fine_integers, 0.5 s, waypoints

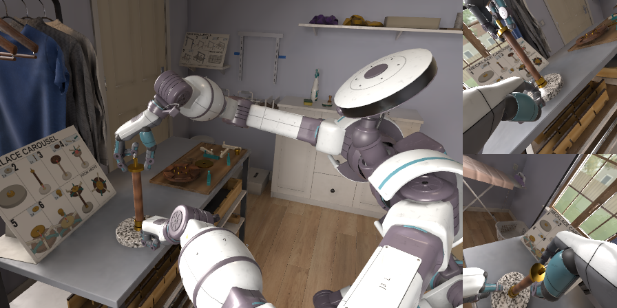R 816 -40 1057, 1 0 -100, 98 21 1, 26, tips 21 25 154, 23 87 154, 9 55 87. L 743 69 830, 20 -16 -97, -77 59 -26, 0, tips 45 -96 117, 40 -136 150, 7 -49 81. Base. Camera 538 864 1469, 0 -93 -37, -100 -1 4
81577,-3997,105730,19741,24342,88,2613,2077,2489,15354,2306,8738,15449,853,5545,8727,74253,6899,83027,-13278,27019,-3603,0,4467,-9622,11712,3987,-13584,14975,742,-4949,8073,0,0,0

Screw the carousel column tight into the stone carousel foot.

81748,-3958,105742,19802,24441,169,2667,229,2678,15298,4107,8751,15459,854,5545,8641,74135,7046,81782,-13372,27197,-2937,0,4464,-9595,11694,3902,-12436,15369,745,-4951,8063,7,5,-3
